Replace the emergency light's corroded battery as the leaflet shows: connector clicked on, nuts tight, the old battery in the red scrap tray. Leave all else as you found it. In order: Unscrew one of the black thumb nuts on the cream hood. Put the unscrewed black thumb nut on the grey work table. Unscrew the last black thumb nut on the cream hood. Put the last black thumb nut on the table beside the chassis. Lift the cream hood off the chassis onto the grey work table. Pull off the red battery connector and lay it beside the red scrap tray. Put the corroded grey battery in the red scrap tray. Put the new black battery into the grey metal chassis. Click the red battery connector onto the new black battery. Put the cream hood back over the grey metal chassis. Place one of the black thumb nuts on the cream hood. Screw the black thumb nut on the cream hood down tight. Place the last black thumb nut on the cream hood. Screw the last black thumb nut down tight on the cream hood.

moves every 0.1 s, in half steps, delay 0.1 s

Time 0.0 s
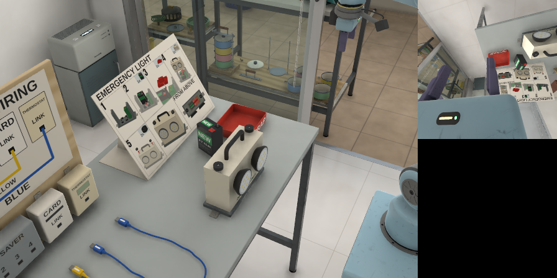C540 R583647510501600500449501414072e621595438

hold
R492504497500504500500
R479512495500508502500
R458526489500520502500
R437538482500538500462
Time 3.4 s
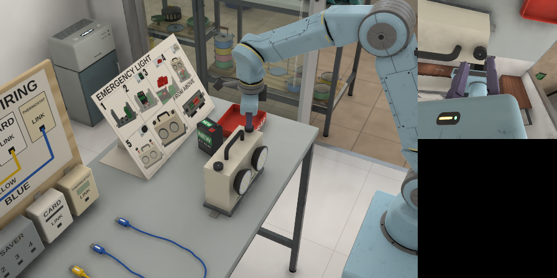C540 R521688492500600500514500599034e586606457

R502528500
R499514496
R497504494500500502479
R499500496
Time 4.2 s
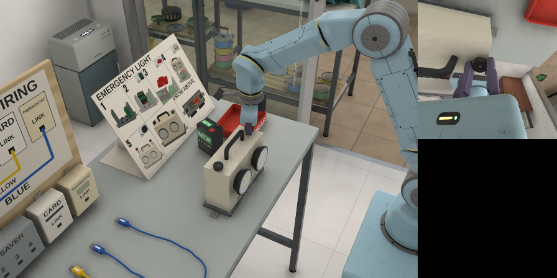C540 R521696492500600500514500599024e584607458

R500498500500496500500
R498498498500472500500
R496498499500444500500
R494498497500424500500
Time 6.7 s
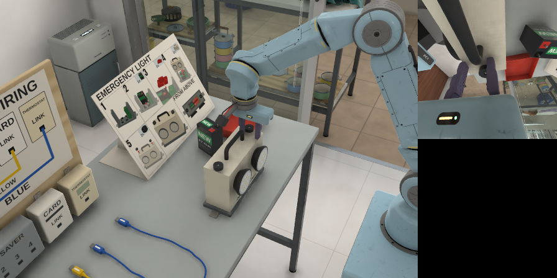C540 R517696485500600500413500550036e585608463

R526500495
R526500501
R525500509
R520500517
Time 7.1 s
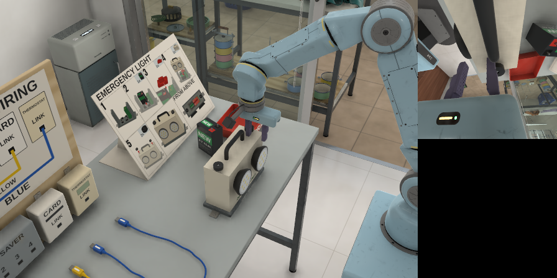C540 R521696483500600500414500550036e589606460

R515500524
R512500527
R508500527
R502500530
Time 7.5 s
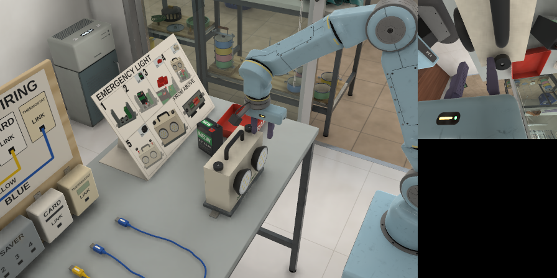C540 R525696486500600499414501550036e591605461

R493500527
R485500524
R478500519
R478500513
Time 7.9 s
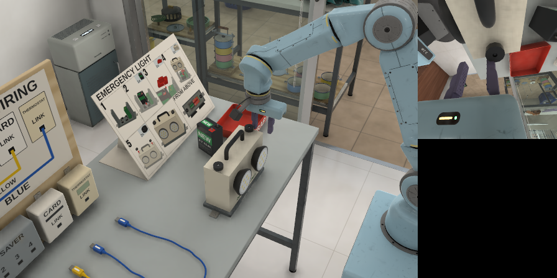C540 R525696492500600500414501551036e590606463

R475500509
R476500501
R477500491
R482500482
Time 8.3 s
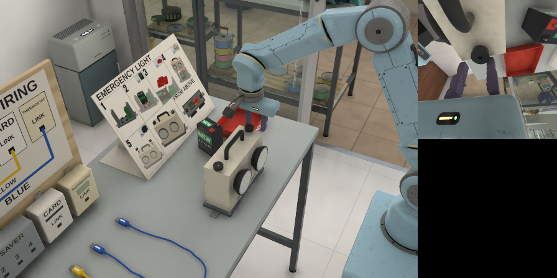C540 R521696494500600500414500551036e587608465

R485500478
R487500476
R489500475
R497500474
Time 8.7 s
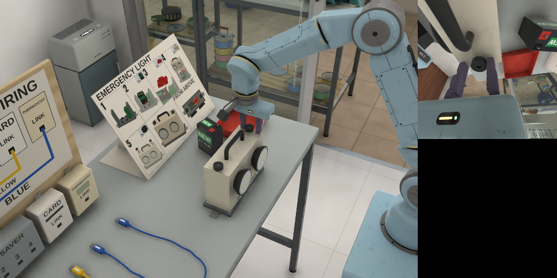C540 R517696490500600500414500551036e585609464

R503500477
R511500478e512494496
R520500483
R523500491
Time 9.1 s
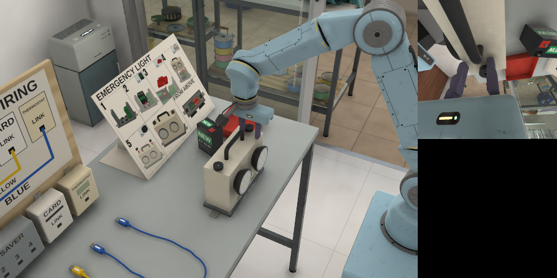C540 R517696485500600500414500550036e586608462

R523500493
R524500501
R525500509
R522500517
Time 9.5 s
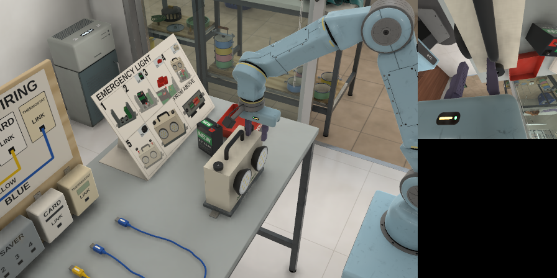C540 R521696483500600500414500550036e589606461

R515500524
R512500527
R508500527
R502500530
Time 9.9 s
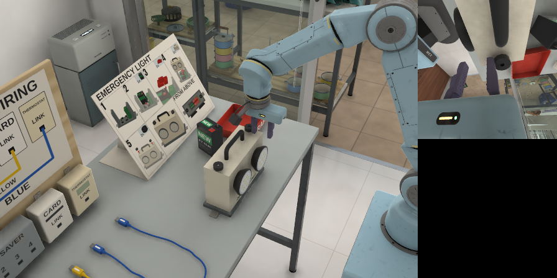C540 R525696486500600499414501550036e591605461

R493500527
R485500524
R478500519
R478500513
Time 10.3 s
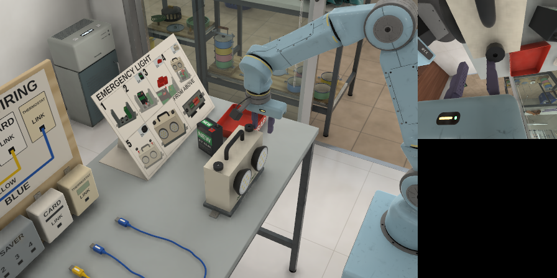C540 R525696492500600500414501551036e590606463

R475500509
R476500499
R477500491
R480500483
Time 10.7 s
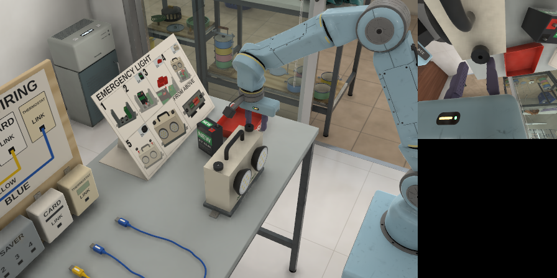C540 R521696494500600500414500551036e587608465

R483500478
R487500478
R491500475
R497500474
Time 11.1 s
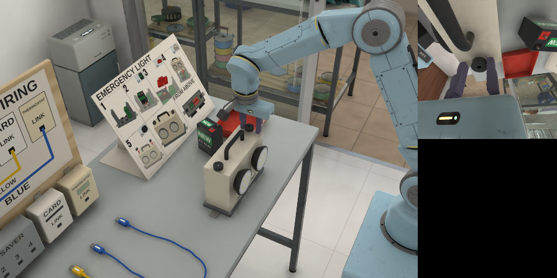C540 R517695490500600500414500551036e585609464

R501500476
R511500478
R520500483
R523500489
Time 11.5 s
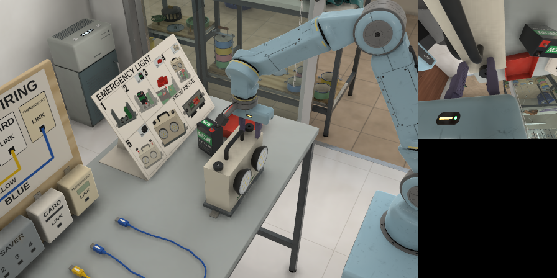C540 R517695485500600500414500550036e585608462

R524500495
R524500501
R525500509
R520500517
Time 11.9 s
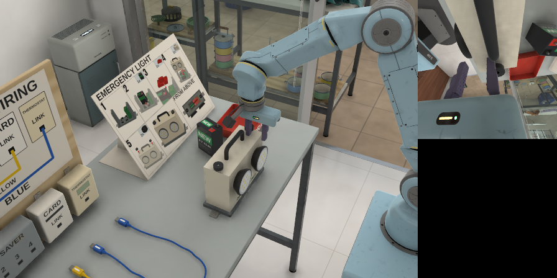C540 R521695483500600500414500550036e589606460

R515500524
R512500527
R508500527
R502500530
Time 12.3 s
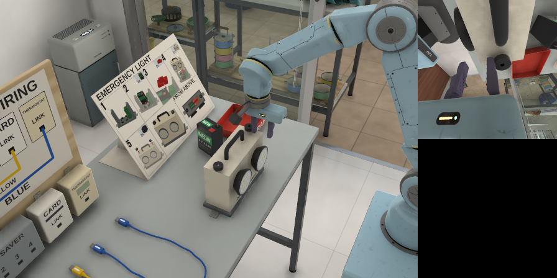C540 R525695486500600499414501550036e591605460

R494500529
R485500524
R480500517
R479500511
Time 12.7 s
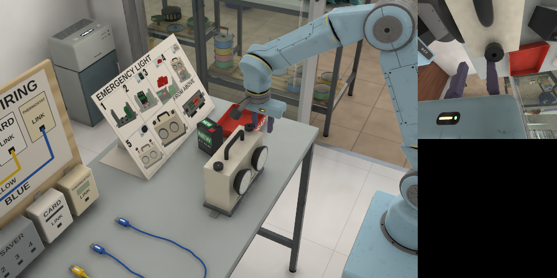C540 R525695492500600500414500551036e590606463

R477500507e488510516
R478500499
R479500491
R482500484
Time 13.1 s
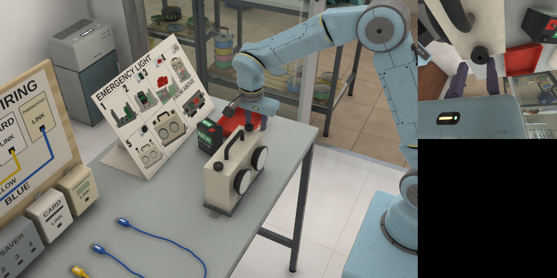C540 R521695494500600500414500551036e587608465

R485500482
R490500489
R494500497
hold
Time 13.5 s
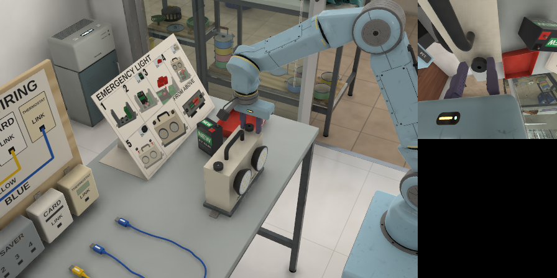C540 R517695491500600500414500551036e585609465

hold
hold
R502500500500500500493
R504498499500498500479
R504498499
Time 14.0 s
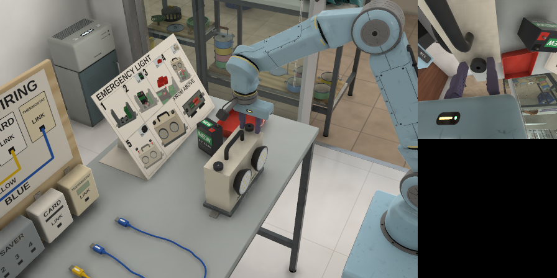C540 R517695491500600500414500551036e585609465

R502500500
hold
R500500500500496500500
R500500498502474500500
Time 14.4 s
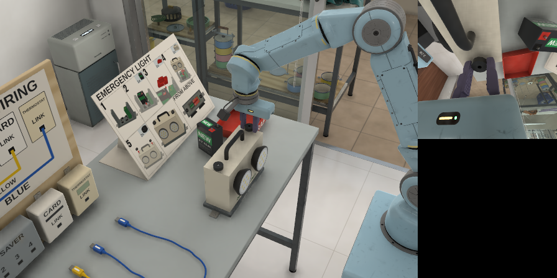C540 R518695491500600500413500550025e586609465

R499500494502446500500
R499500492500422500500
R499500490500408500500
R503500490500402502500
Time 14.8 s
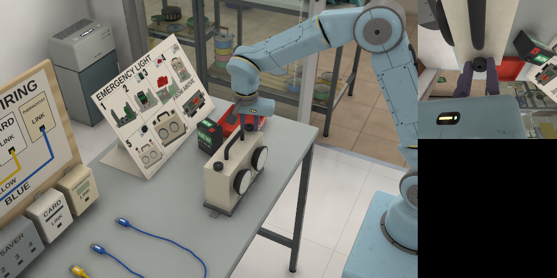C540 R517695490500600500401500515025e586609466

R505500489500400502500e515504520
R505500491500400500500e515504524
R507500493500402500500e513504520
R507500493502414500500e512502515
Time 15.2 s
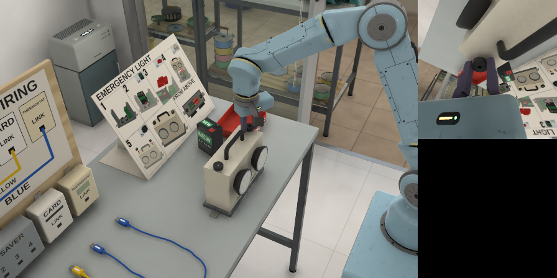C540 R518695487499600500417499444025e589609470

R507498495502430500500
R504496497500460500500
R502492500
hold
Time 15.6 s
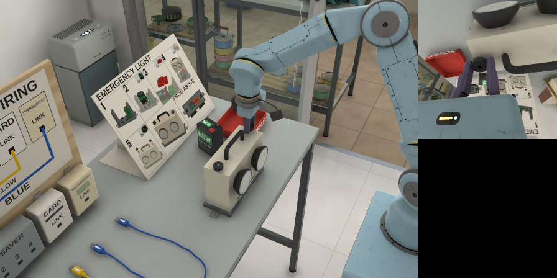C540 R519695486500600500455500411025e591610472

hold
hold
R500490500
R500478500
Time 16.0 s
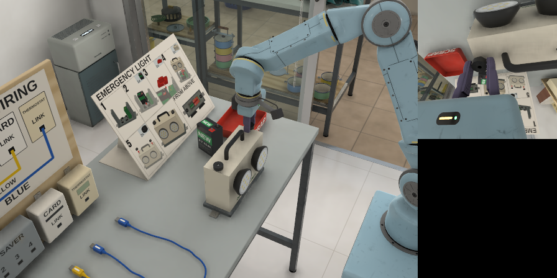C540 R519694486500600500455500411025e591610472

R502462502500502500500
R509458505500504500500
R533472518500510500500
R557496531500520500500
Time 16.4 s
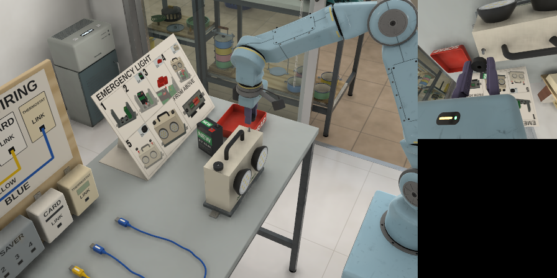C540 R520686487500600500453500412027e594608470

R566532540500532500500
R564560540500540500500
R557578535500548500500
R553586531500554500500
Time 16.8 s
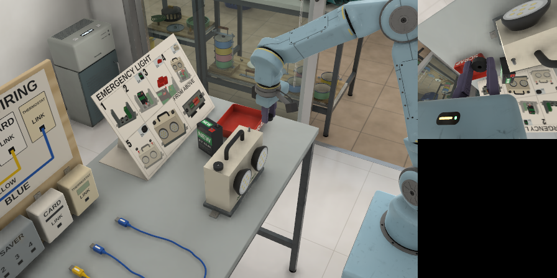C540 R534695495500600500432500427025e600605468

R544592524500552498500
R535594520500546498500e481522539
R524598515500534500500
R517596510500524500500
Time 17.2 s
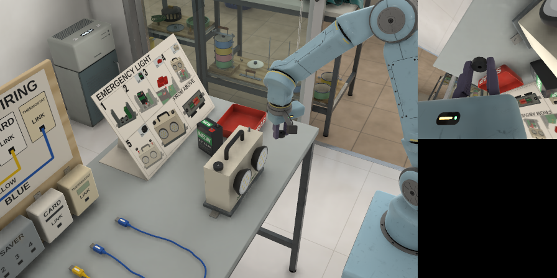C540 R543715500500600500410500456025e598608474

R509580505502516500500
R504558501502508500500
R502538500
R500524500500500500510
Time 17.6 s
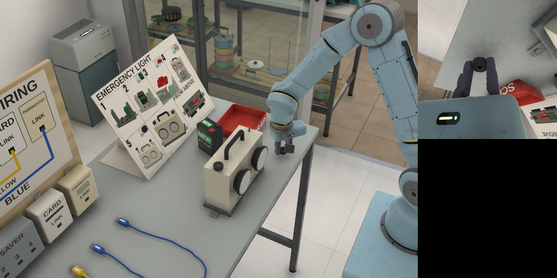C540 R545731501500600500406500465025e591615482

R500512500500500500509
R500504500
hold
hold
hold
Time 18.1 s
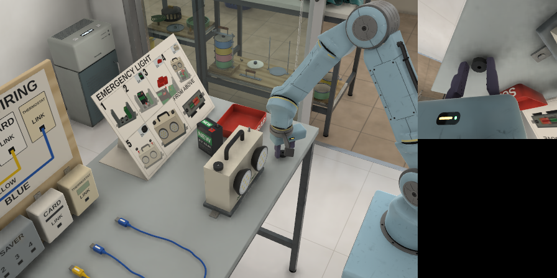C540 R545733501500600500406500465035e589616483

R496486499
R494468497500502500500
R494440497500506500500
R493416495500512500500
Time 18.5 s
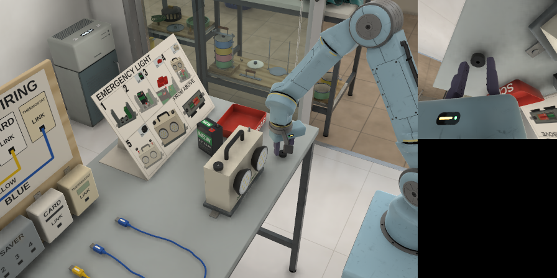C540 R544728501500600500406500466035e590615481

R489400489500532500500e538460449
R483398482498556500500
R477410477498580500500
R472420473498596500500
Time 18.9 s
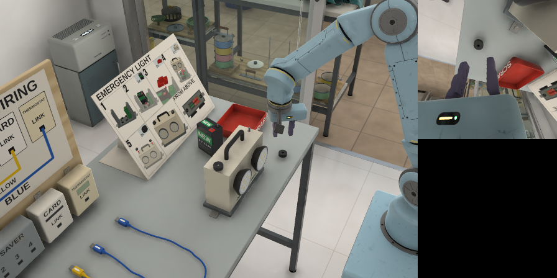C540 R541707498500600500400500497035e597607470

R470434472498602498500
R472444471498602498500
R470452468500600500500
R467454466500600500500
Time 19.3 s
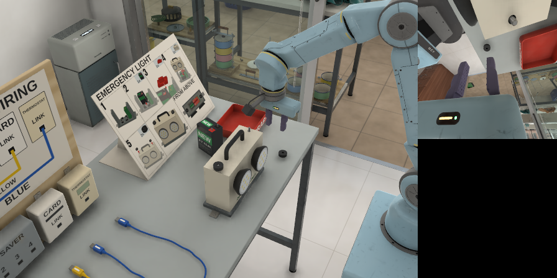C540 R535693492500600500426500567035e597603459

R460456459498596500500e491498479
R454456454498592500500
R446454445500580500500
R439454435500564498500
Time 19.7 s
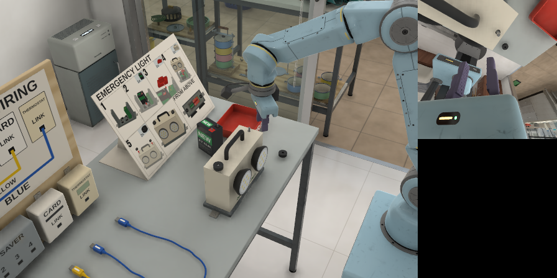C540 R526683483500600500487500599035e595602453

R435456432500542500500
R434456430500518500500
R432466428
R430484427498500500500
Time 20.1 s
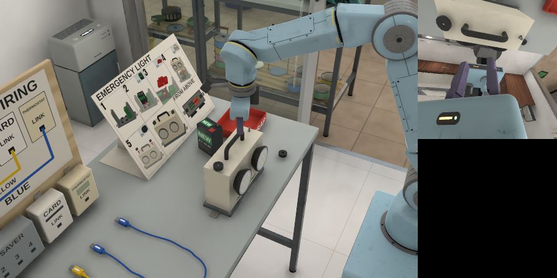C540 R512674468501600500513500599035e589603449

R439516437
R456554455
R472570473
R488558487e479512509
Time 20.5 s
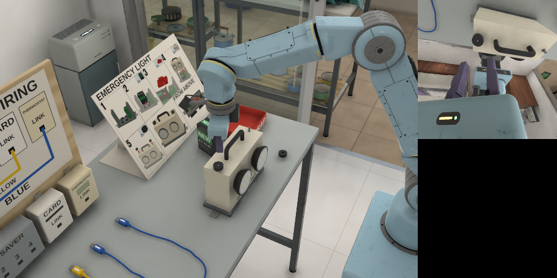C540 R500680456501600500513500599035e578607447

R497532496
R500514502
hold
hold
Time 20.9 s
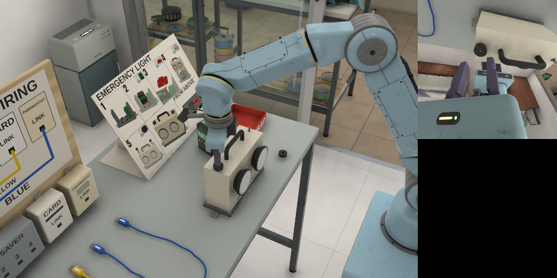C540 R499686455500600500513500599035e575609448

hold
R500510500
R498522502
R496534503502502500500
R498540502
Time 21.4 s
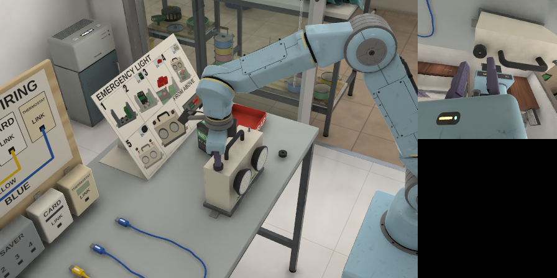C540 R499688455500600500513500599035e575610448

R500534498500500500500
R500524498
R499512496
R499506496500500500479
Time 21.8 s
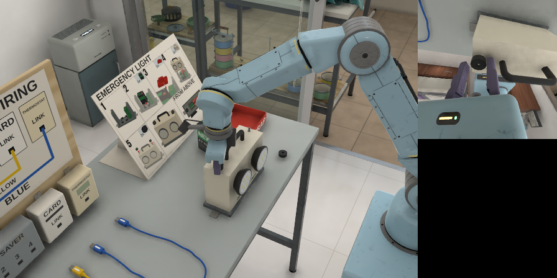C540 R498695455500600500513500599035e572611448

hold
hold
hold
hold
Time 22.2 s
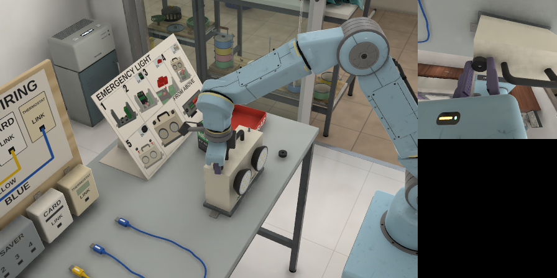C540 R498696455500600500514500599025e572611448

R500500500
R498500500500496500500
R496500501500472500500
R494500501500446500500
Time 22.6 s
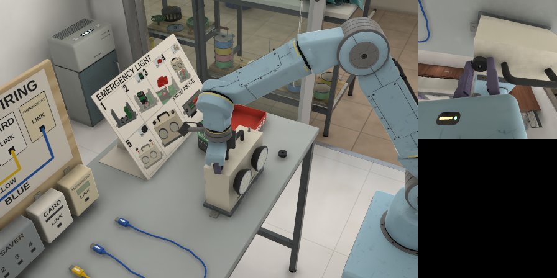C540 R498696455500600500513500599024e572611448

R492500499500426500500
R492500497500414500500e497508525
R491500495500410502500e497508527
R493500493500412502500e497508523
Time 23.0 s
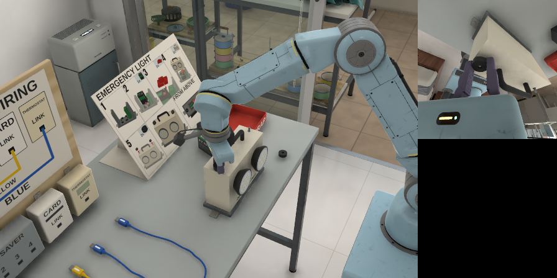C540 R497696454500600500462500593024e571613452

R495500493500420502500
R495500493500434502512
R497500494500462502500
hold
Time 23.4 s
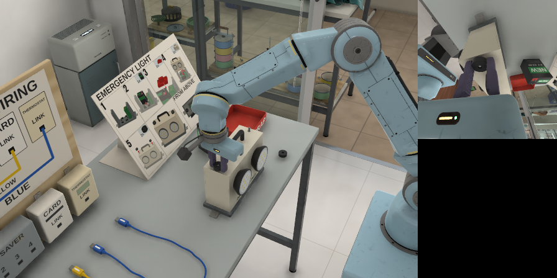C540 R495696453500600500417500556025e570614456

R502500498500498500500
hold
R500500500
R498500500
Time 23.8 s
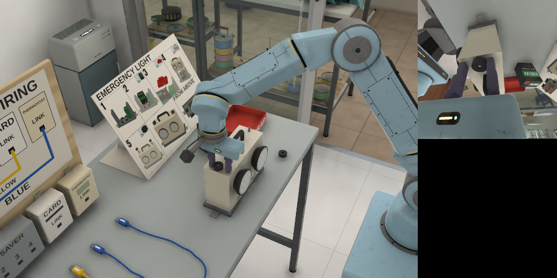C540 R495696453500600501413499550036e570614456

hold
hold
hold
R497500490
R493500481
